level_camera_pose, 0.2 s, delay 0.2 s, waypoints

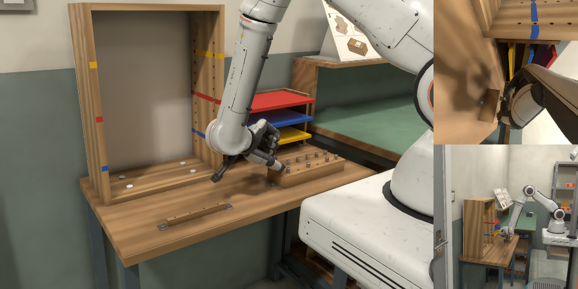R 189 425 996, 79 57 23, -20 -11 97, 8, tips 24 45 155, 25 88 157, 9 61 105, -14 58 93, -30 55 84. Base. Camera 480, 0 35 94, 100 0 0
R547606499579557523480489597008t500500500i500500500m500500500r500500500l500500500 B500500500

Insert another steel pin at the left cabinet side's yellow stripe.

R548602498575561525479486597004t500502500i500497500m500500501
